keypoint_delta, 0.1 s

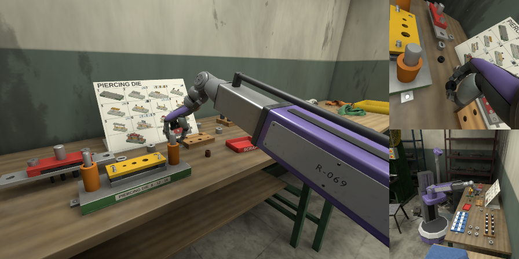R -72 253 623, 0 100 0, -98 0 21, 20, tips 15 29 121, 23 65 122, 6 64 123, -8 28 67, -16 30 58. Base. Camera 323, 0 33 95, 100 0 0

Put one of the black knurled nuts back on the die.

R445486487485500501514500496t501513496i499493498m500494497r500500496l500500500 B500500500
